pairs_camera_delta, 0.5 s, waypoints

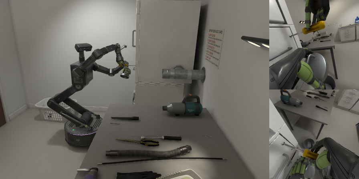R -123 -282 2238, 39 75 53, -8 61 -79, 24, tips 14 26 125, 24 65 125, 6 65 125, -10 43 56, -22 41 51. L -123 -170 2346, -21 94 -28, -45 17 88, 96, tips 15 14 121, 21 -108 122, 4 -109 125, -12 -106 122, -28 -106 100. Base. Camera 747, 2 -95 -33

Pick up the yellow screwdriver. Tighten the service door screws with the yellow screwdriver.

R: position x=+2 y=+2 z=+0 rotation rx=+22.0 ry=+1.0 rz=-1.5 grip=-15 thumb thumb_x=+8 thumb_y=+33 thumb_z=-13 index index_x=-2 index_y=-15 index_z=-5 middle middle_x=-1 middle_y=-13 middle_z=-4 | L: position x=+0 y=+0 z=+0 grip=-3 thumb thumb_x=-3 thumb_y=-11 thumb_z=+2 index index_x=-1 index_y=+7 index_z=+2 middle middle_x=+1 middle_y=+11 middle_z=+2 ring ring_x=+1 ring_y=+6 ring_z=+2 | base forward=+0 left=+0 turn_left=+0.0
